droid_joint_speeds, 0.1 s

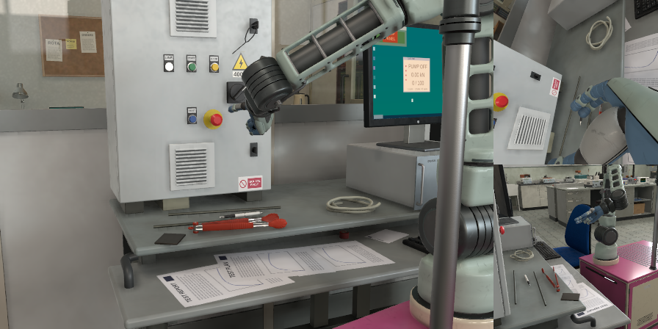R joints 11 -4 66 122 113 -68 45, 666 210 1037, 97 16 -16, 5 -85 -52, 60, tips 13 3 104, 20 75 105, 5 75 105, -8 34 55, -18 33 50. Camera -286 813 1099, 83 -53 -16, -54 -84 0

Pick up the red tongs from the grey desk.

[-0.21, 0.78, 0.06, -0.36, 0.07, -0.86, 0.36, 0.25, 0.000, 0.000, 0.000, 0.000, 0.000, 0.000, 0.000, 0.000, 0.000, 0.000, 0.000, 0.000, 0.000, 0.000, 0.000]
